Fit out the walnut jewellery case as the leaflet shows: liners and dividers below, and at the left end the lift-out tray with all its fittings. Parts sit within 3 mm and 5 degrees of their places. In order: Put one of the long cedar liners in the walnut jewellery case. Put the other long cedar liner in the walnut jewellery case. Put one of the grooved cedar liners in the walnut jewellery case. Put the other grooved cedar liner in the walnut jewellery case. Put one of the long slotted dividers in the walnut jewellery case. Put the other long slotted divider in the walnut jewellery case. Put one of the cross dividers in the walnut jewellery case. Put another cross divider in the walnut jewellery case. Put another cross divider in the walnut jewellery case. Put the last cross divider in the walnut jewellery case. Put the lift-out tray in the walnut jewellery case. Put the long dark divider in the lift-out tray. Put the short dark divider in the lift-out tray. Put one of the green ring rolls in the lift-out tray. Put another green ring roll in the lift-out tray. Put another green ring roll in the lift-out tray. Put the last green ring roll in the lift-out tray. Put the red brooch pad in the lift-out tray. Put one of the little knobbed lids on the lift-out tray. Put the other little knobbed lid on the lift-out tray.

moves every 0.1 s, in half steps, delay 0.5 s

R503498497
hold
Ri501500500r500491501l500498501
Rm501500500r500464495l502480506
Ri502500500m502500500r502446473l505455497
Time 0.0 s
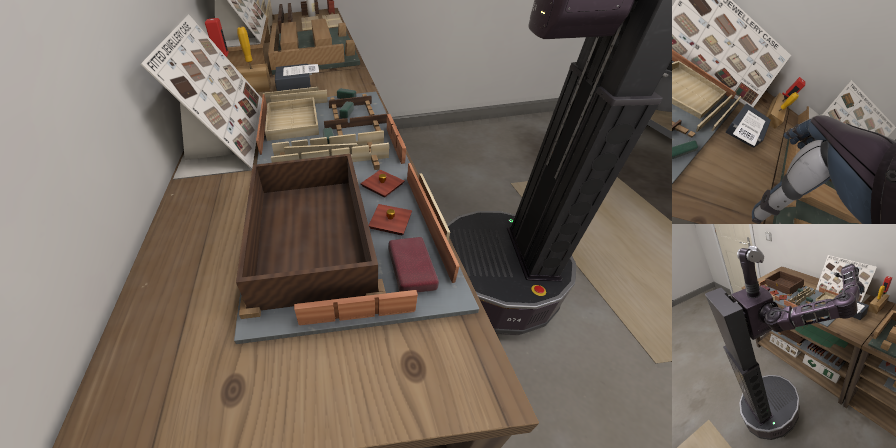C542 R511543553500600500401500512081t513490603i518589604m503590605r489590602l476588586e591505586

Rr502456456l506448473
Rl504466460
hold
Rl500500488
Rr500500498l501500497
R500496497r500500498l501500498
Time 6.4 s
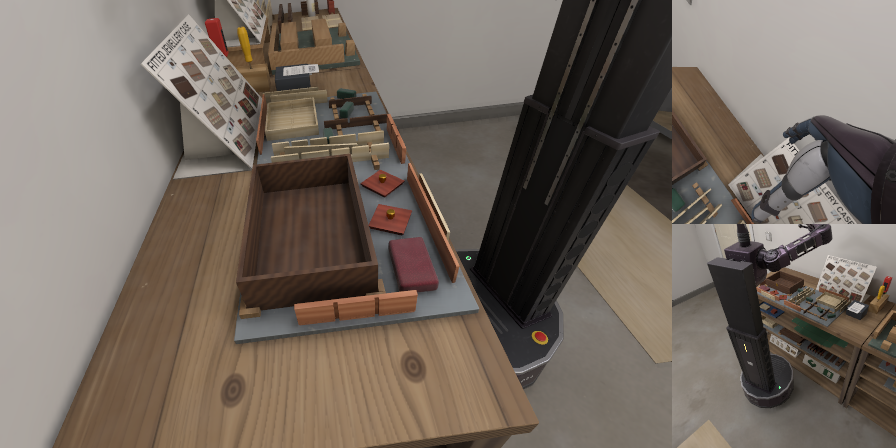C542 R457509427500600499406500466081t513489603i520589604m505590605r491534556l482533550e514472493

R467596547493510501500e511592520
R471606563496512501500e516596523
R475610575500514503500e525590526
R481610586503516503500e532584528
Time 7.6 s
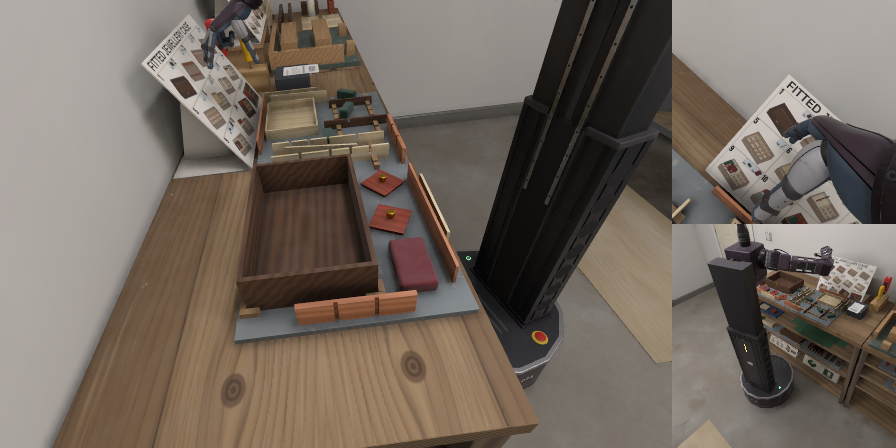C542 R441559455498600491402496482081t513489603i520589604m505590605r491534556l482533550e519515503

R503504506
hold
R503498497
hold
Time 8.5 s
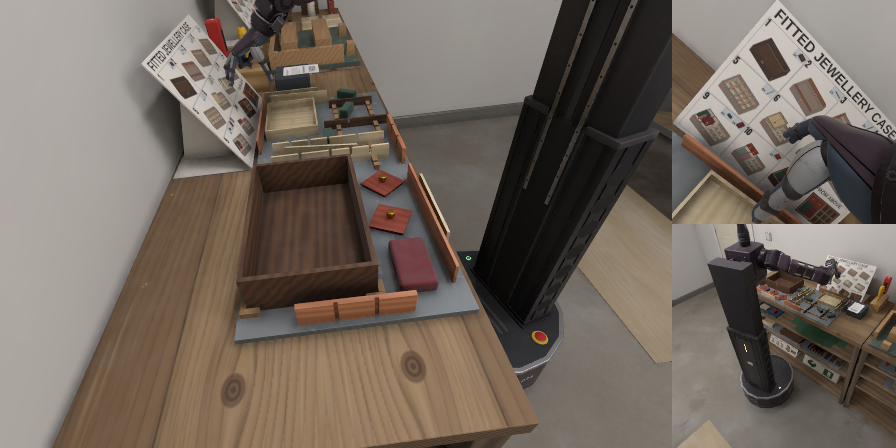C542 R443575474497600499400497491081t513489603i520589604m505590605r491534556l482533550e527523508

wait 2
R501522499t500511501i500486501m500488500
R501546499t500512501i500485501
R503568497t500513501i500487500m500488500
R503572497t500512500i500490500m500488500
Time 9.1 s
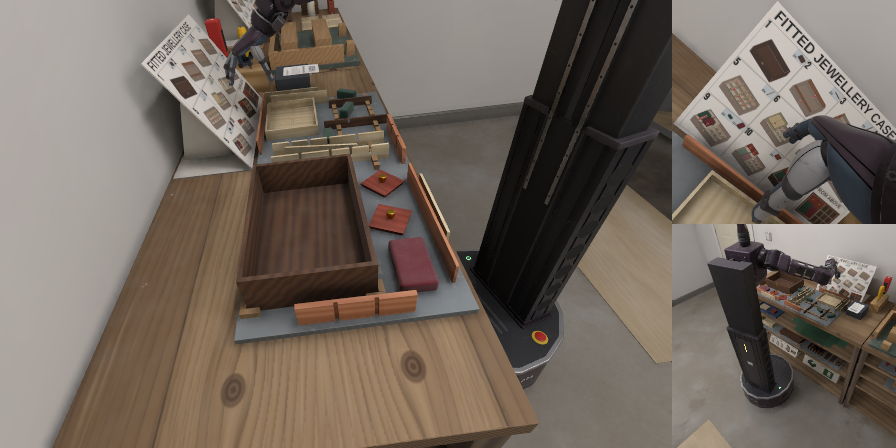C542 R443574473497600499400497491081t513489603i520589604m505590605r491534556l482533550e527523508

R501566499t500512500i500488500m500488500
R503554500t500512500i500488500m500488500
R501532499501500501500t500511500i500495500m500489500
Rt500503500i500496500m500495500
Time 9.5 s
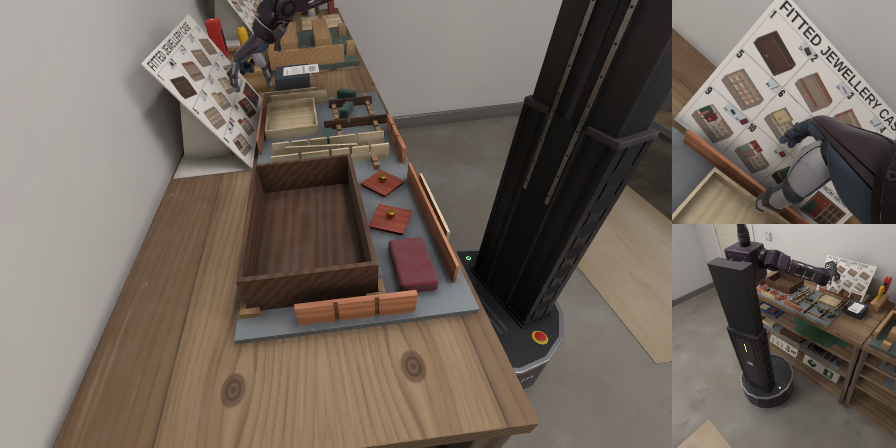C542 R443580473497600499400497491065t513500605i520576606m505579605r491534556l482533550e527524507

R503500497t500503500m500496500
hold
Rt500509498i500495499m500495498r500500498l500500499
Rt500503499i500498499m500498499r500500499l500500501
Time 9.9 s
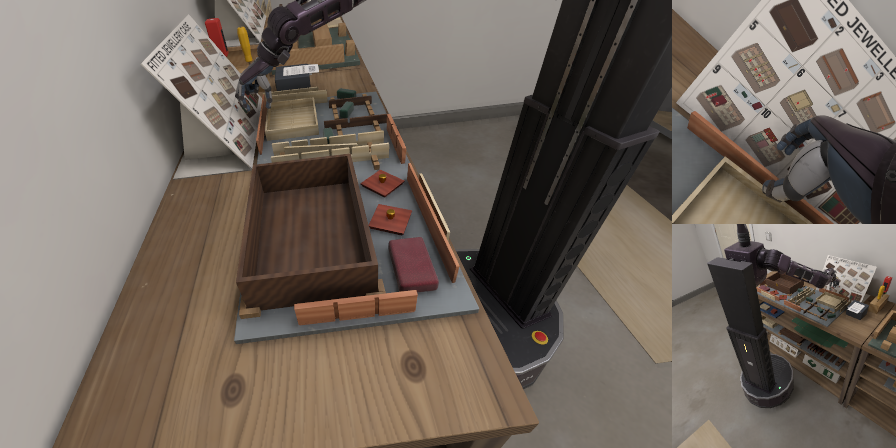C542 R443592473497600499400497491038t513513605i520563605m505565605r491534556l482533550e527530503

Rt500501500i500501500m500501500r500500501l500500501
Rt500497501i500502501m500502501r500500501
hold
hold
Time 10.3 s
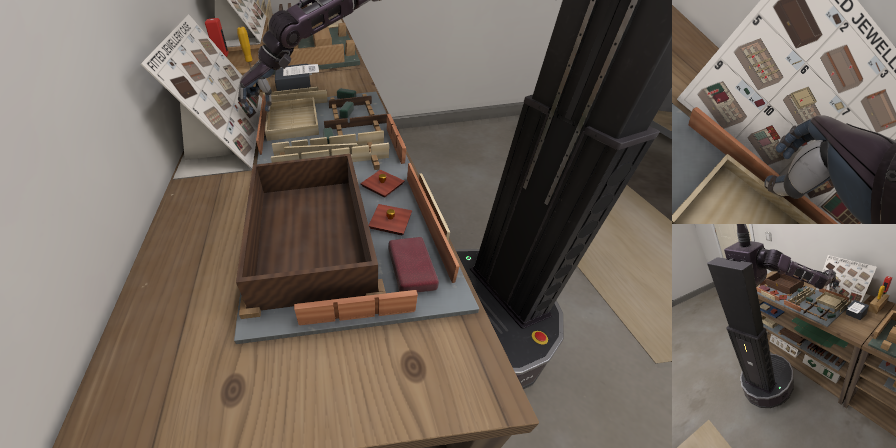C542 R443593473496600500400496491030t513517605i520560605m505560605r491534556l482533550e527531502

hold
R501500513
R500502527500502500500
R502502526
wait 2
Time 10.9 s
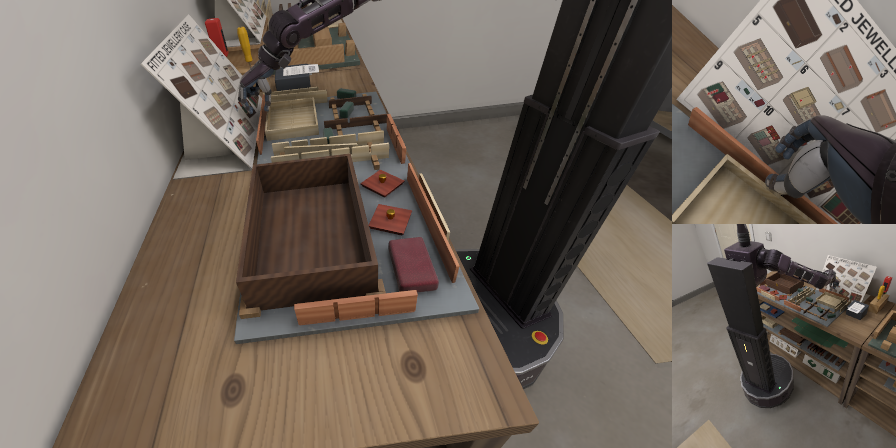C542 R443593473496600500400496491028t513519605i520560606m505560605r492534556l482533550e527531502

hold
R501498499
hold
hold
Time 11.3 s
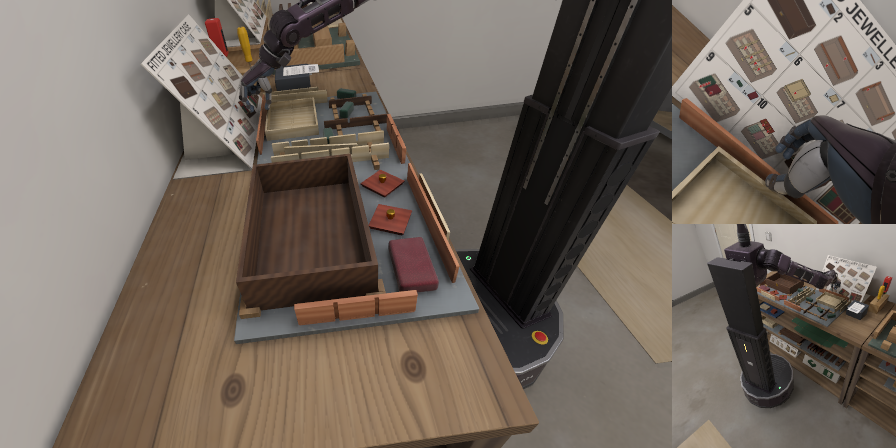C542 R443593477497600500400497492028t513519605i520559606m505560605r492534556l482533550e527530503

hold
R501514499t500506500i500493500m500495500
R501528499
R501532499t500506500i500493500m500495500
R501524499t500505500i500493499m500495500
R503514500t500505500i500493500m500495500
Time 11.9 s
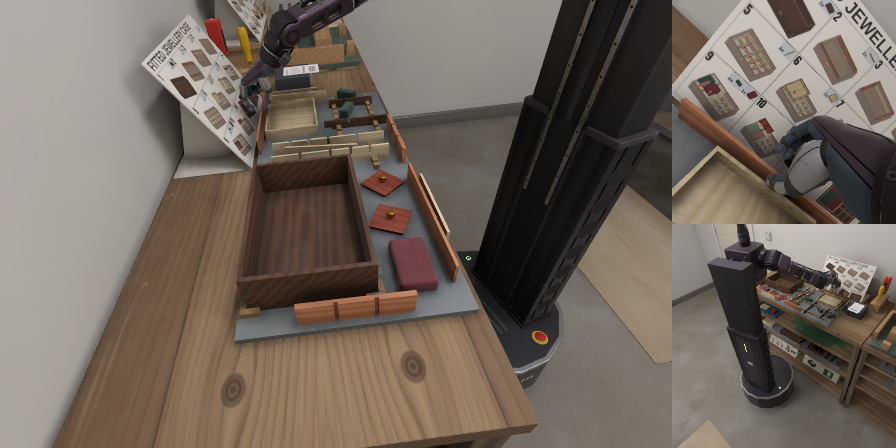C542 R443593477497600500400497492028t513519605i520559606m505560605r492534556l482533550e527530503

Rt500505500i500494500m500495500
Rt500505500i500494500m500495500
R503498497t500505500i500494499m500495500
Ri500497500m500495500
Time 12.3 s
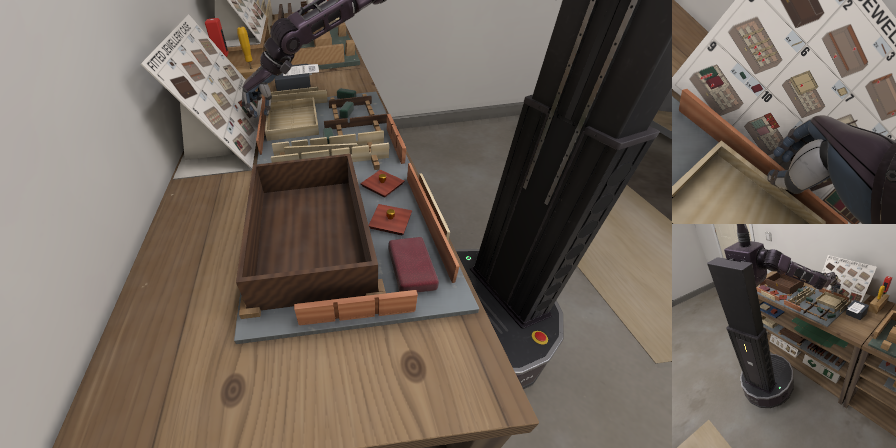C542 R442598477497600499400497492016t513525605i520552606m505554605r492534556l482533550e527532501

Rt500500499m500495500
Rt500505498i499496498m500499499
R501494499t500507498i499495498r500500498l500500498
R501472499i499497499
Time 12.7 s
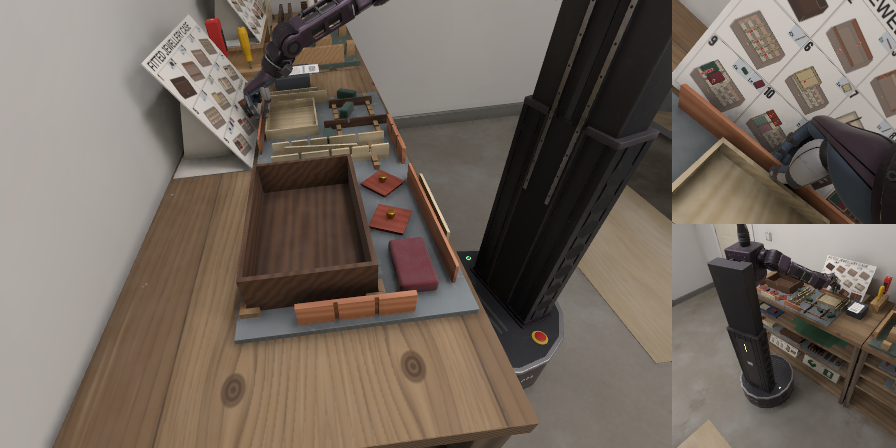C542 R443600478497600500400496492004t513530605i520545606m505548605r492534556l482533550e527533500

R501444499m500499499r500500497
R501416499t501505499m500498499l501500498
R504400499
R503396500
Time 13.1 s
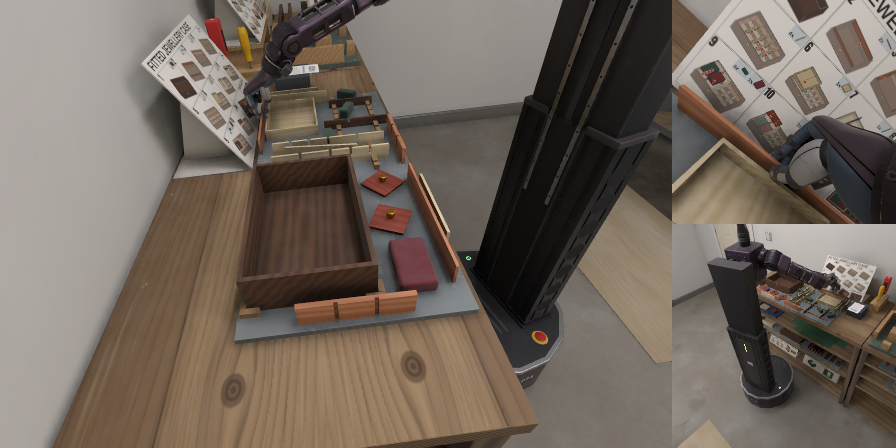C542 R443599477497600500400497492002t512530605i520544606m505545605r492534556l482533550e527533500

R504410499
R501442499r500501499
R501476499
hold
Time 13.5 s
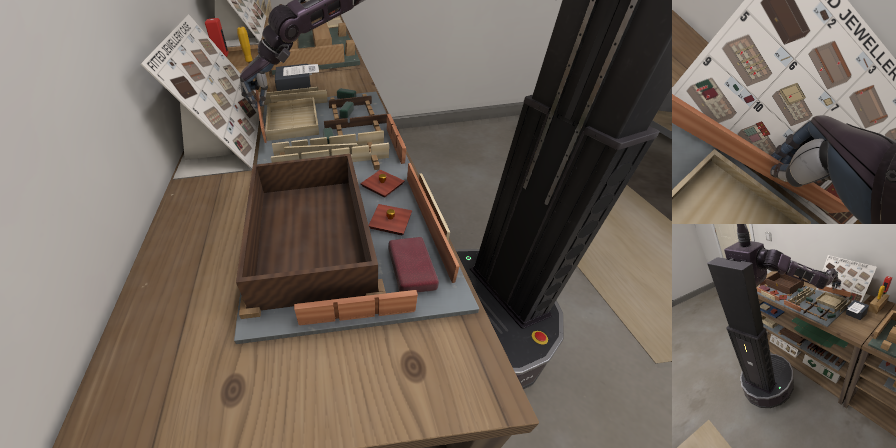C542 R442588477496600500400496492002t512531605i520544606m505547605r492534553l482533548e528530504

R501498499
hold
Rt502505499 B501503500
B503510500
